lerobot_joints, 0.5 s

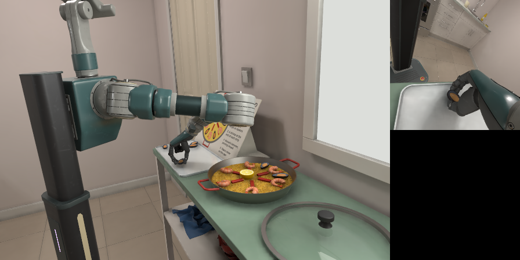R joints 76 56 -97 115 110 -58 -67, 369 -84 27, -1 1 -100, -42 91 1, 23, tips 15 27 125, 24 64 126, 7 65 126, -10 40 63, -21 40 56. Torso joints 701. Base. Camera -451 -848 475, 75 61 -27, 61 -79 -7
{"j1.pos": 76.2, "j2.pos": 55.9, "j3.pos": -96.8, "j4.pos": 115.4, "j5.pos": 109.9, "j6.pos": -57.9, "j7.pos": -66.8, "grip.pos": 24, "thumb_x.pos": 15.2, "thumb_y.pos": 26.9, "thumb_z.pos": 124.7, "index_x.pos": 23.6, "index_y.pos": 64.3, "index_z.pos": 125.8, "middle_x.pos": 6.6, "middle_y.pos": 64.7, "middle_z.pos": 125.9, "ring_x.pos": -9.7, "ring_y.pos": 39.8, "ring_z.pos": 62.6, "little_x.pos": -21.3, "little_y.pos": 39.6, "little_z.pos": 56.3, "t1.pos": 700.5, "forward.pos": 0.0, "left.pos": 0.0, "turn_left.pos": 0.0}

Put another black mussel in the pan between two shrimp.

{"j1.pos": 80.9, "j2.pos": 67.4, "j3.pos": -95.0, "j4.pos": 121.6, "j5.pos": 114.8, "j6.pos": -62.2, "j7.pos": -67.4, "grip.pos": 8, "thumb_x.pos": 15.8, "thumb_y.pos": 36.3, "thumb_z.pos": 123.0, "index_x.pos": 22.8, "index_y.pos": 60.0, "index_z.pos": 124.9, "middle_x.pos": 6.1, "middle_y.pos": 59.0, "middle_z.pos": 123.5, "ring_x.pos": -9.6, "ring_y.pos": 40.8, "ring_z.pos": 58.9, "little_x.pos": -20.9, "little_y.pos": 40.4, "little_z.pos": 53.0, "t1.pos": 700.6, "forward.pos": -0.1, "left.pos": 0.1, "turn_left.pos": 0.0}
